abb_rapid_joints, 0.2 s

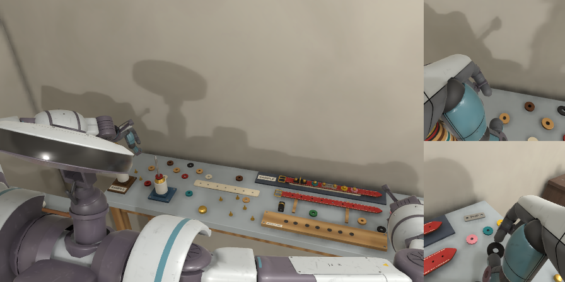R joints 87 74 -90 72 56 -29 86, 771 -741 869, 36 24 -90, 58 -82 1, 12, tips 25 34 134, 26 79 136, 9 54 88. L joints 121 56 -121 96 53 -39 102, 845 335 983, 20 -37 -91, -86 -50 1, 29, tips 24 -24 134, 24 -92 135, 9 -54 92. Torso joints 498. Camera -344 -437 1934, 78 28 -57, 29 -95 -7
T_ROB_R: MoveAbsJ [86.6,73.6,-89.8,71.6,56.3,-28.6,86.2], vmax, fine, tool0;
T_ROB_R: g_MoveTo 12.5;
T_ROB_R: Set_thumb [24.6,33.6,133.7];
T_ROB_R: Set_index [26.3,79.3,135.6];
T_ROB_R: Set_middle [8.7,53.6,87.8];
T_ROB_L: MoveAbsJ [121.3,56.3,-120.8,95.7,53.0,-39.3,101.6], vmax, fine, tool0;
T_ROB_L: g_MoveTo 28.8;
T_ROB_L: Set_thumb [24.3,-24.1,133.6];
T_ROB_L: Set_index [24.4,-92.5,135.0];
T_ROB_L: Set_middle [8.8,-54.1,92.4];
Set_torso [497.9];

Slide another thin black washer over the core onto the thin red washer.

T_ROB_R: MoveAbsJ [88.4,74.7,-91.1,78.8,52.2,-30.7,90.0], vmax, fine, tool0;
T_ROB_R: g_MoveTo 0.0;
T_ROB_R: Set_thumb [24.4,37.8,131.6];
T_ROB_R: Set_index [27.3,72.2,133.2];
T_ROB_R: Set_middle [8.7,53.5,83.8];
T_ROB_L: MoveAbsJ [121.1,56.2,-120.7,95.7,52.6,-39.4,102.0], vmax, fine, tool0;
T_ROB_L: Set_thumb [24.4,-23.8,133.6];
T_ROB_L: Set_index [24.5,-91.8,135.0];
T_ROB_L: Set_middle [8.8,-54.3,92.3];
